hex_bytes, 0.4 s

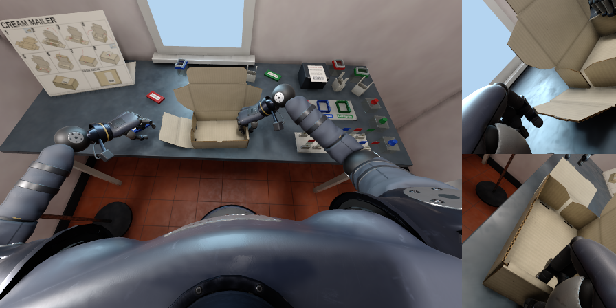R 61 584 383, -2 100 1, -100 -2 2, 1, tips 15 32 124, 18 52 125, 6 46 62, -10 43 56, -22 41 51. L -322 533 350, 23 93 28, -60 37 -72, 21, tips 15 -22 124, 15 -72 125, 6 -44 74, -10 -40 66, -22 -39 60. Base. Camera 1385, 0 90 43, 100 0 0

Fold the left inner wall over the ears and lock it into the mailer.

800800800800800800FFF80080080080080080080080080080080080080080080086883199C80E7FB7FBC80800800800800800800800800800800800800800800800800800800
